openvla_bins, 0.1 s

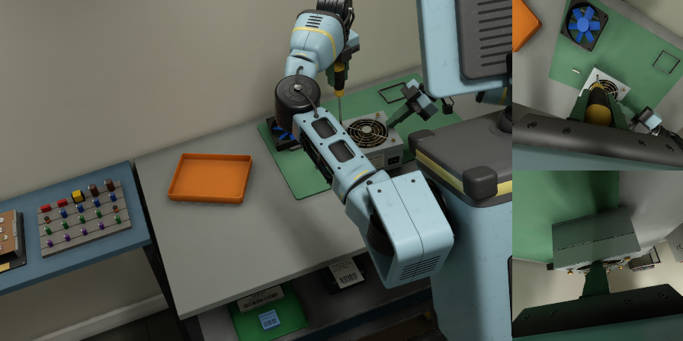R 375 -132 1634, -70 62 36, 24 68 -70, 0. L 215 -245 1555, 14 69 71, 86 -44 27, 31. Base. Camera 1235, -13 -69 -71

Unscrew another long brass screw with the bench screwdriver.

128 128 128 128 128 128 1 127 129 127 122 97 95 0 128 128 128
